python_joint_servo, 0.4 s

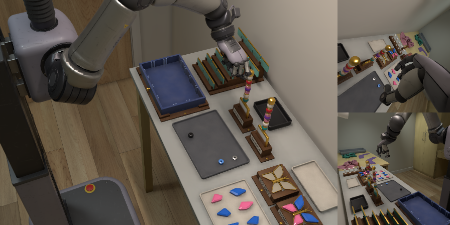R joints 148 4 15 98 124 64 -61, 514 -190 258, 1 0 -100, 23 -97 0, 25, tips 13 13 91, 13 65 92, 5 37 62, -8 34 55. Torso joints 812. Base. Camera -2 -937 1088, 26 61 -75, 92 -39 0
arm.servo_j([2.592, 0.077, 0.257, 1.709, 2.166, 1.122, -1.069])
arm.gripper.move(0.025)
arm.move_thumb(0.013, 0.013, 0.091)
arm.move_index(0.013, 0.065, 0.092)
arm.move_middle(0.005, 0.037, 0.062)
arm.move_ring(-0.008, 0.034, 0.055)
torso.move(0.812)
base.move(0.000, 0.000, 0.000)

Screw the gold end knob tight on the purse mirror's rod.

arm.servo_j([2.785, 0.168, 0.220, 2.019, 1.969, 0.909, -1.171])
arm.move_middle(0.005, 0.036, 0.062)
